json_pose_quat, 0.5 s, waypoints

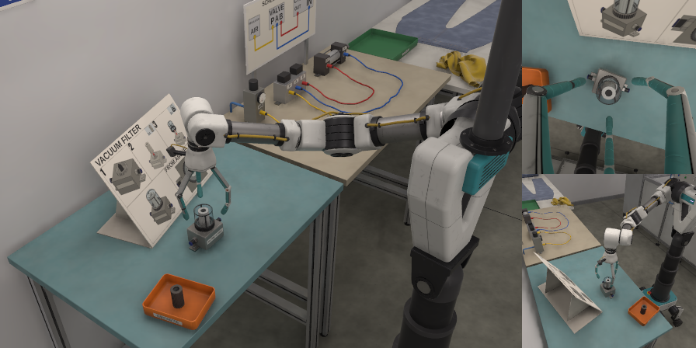R 631 157 118, 3 2 -100, -4 -100 -2, 102, tips 0 -58 199, 50 28 200, -49 29 200. Camera -332 882 1079, 58 -57 -58, -72 -70 -3
{"arm": {"position": [0.631, 0.157, 0.118], "rotation": [0.010, -1.000, 0.018, -0.017], "gripper": 0.102, "thumb": [0.000, -0.058, 0.199], "index": [0.050, 0.028, 0.200], "middle": [-0.049, 0.029, 0.200]}}

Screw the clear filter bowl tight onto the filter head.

{"arm": {"position": [0.618, 0.149, 0.177], "rotation": [0.075, -0.981, -0.084, -0.156], "gripper": 0.165, "thumb": [0.000, -0.091, 0.200], "index": [0.079, 0.045, 0.200], "middle": [-0.079, 0.045, 0.200]}}
